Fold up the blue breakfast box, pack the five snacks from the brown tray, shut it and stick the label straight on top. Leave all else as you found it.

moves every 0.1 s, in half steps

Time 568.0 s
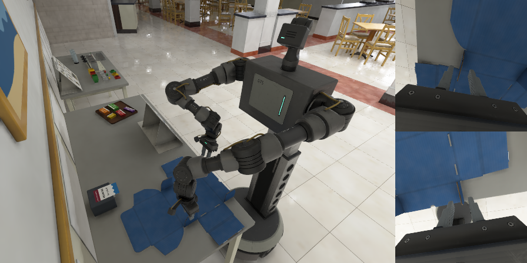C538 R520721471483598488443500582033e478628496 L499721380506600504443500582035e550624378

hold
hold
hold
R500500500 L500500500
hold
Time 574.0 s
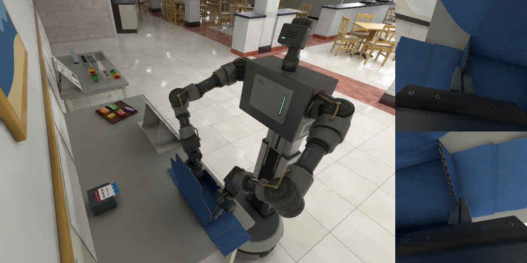C538 R504740444502600501446500584002e483634488 L529737386457586473446500584003e577644351

L492530492
L489536491
L491536490
R501508504500498500510 L491534490
R501502504500498500509e498494501 L495528491
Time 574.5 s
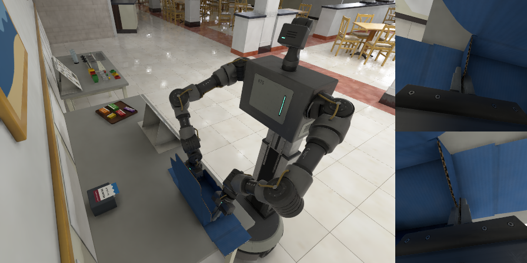C538 R504741444502600501446500584003e483635488 L527740386458586473446500584003e577645352

R501498504500498500521
R498492501
R496486499
R497454497
R496418499
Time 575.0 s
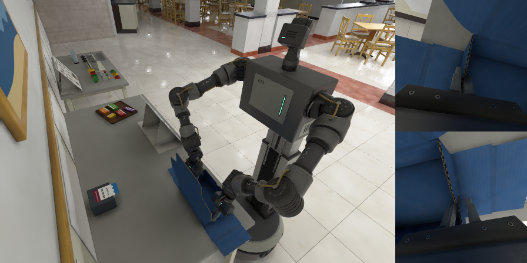C538 R505737445502600501446500584024e482632488 L527741386458587474446500584003e577645352

R488404508499500502500
R476420525497500505496
R456450550494500508500
R435478572493500512494e468468588
R424496585492500515497e471480605
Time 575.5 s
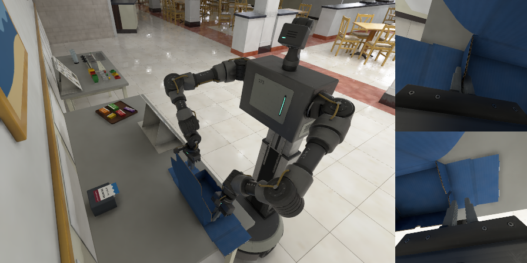C538 R497720454496600497446500584018e475619501 L527741386458587474446500584003e577645352

R423502590492500515497e476484615
R427510589491500513500
R430522586491500513500
R437540586494500510500
R441550580496500507500
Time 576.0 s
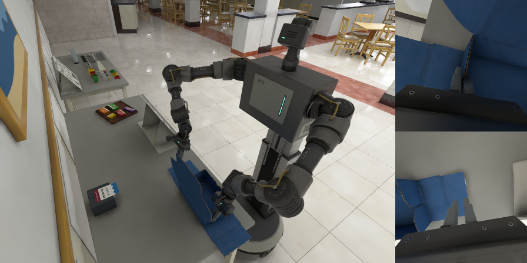C538 R480724476485598490446500584015e472619529 L527741386458587474446500584003e577645352

R461538554
R482518524499500502500
hold
hold
hold
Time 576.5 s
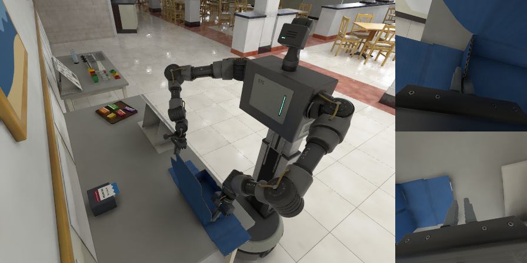C538 R476729483483598489446500584015e473621538 L527741386458587474446500584003e577645352

hold
hold
R496502495
hold
R496502495
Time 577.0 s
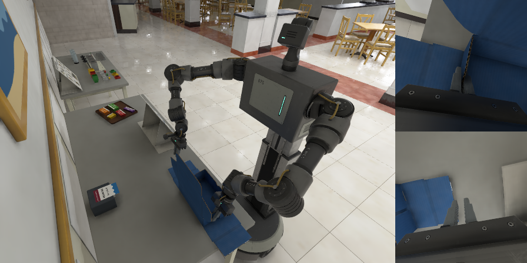C538 R476729483483598488446500584015e473622537 L527741386458587474446500584003e577645352

hold
hold
R505504480495502504519
R511506464491504507538
R516508454488504508500e501516481
R516508452488502508540e500516479
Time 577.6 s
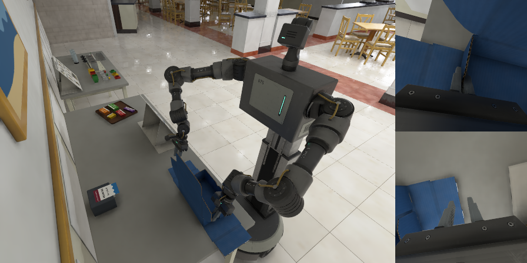C538 R477729478479596484447503585037e473624535 L527741386458587474446500584003e577645352

R514510455488502508531e503520481
R514518461489502505518e505526486
R509532473493502504500e508532490
R502548485497500503500e510538491
R502558491e510540491
